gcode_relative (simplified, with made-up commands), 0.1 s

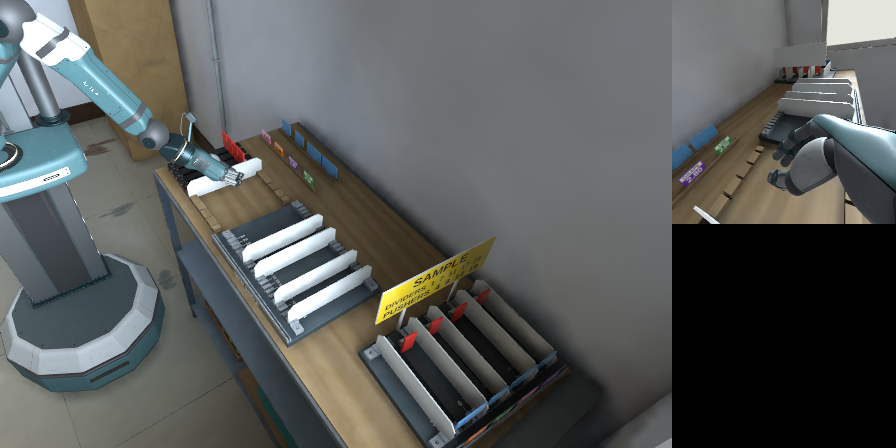R 405 523 116, -15 72 -68, 99 11 -11, 14, tips 15 32 124, 24 61 126, 6 62 125. Base. Camera 1335 126 948, -53 45 -72, 58 81 7

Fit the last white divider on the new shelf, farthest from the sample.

G91 G1 X0.0 Y0.0 Z0.0 A0.0 B0.0 C0.0 S14.9
M100 (base) -20.2 0.0 0.0
